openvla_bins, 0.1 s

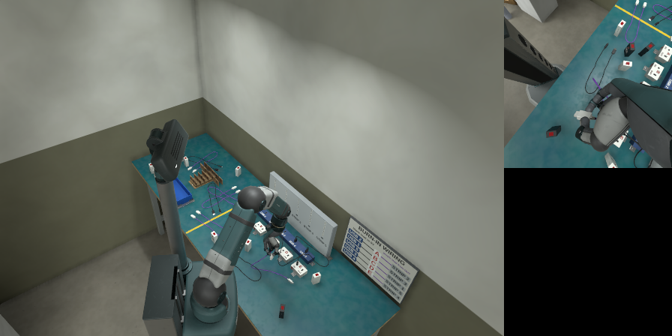R 97 408 1636, 18 98 -8, -52 16 84, 5, tips 18 33 107, 18 59 109, 7 46 61. Base. Camera 1617, 1 -76 -65

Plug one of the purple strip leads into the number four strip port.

128 119 127 131 141 131 0 128 128 128 128 128 128 128 128 128 128 128 128
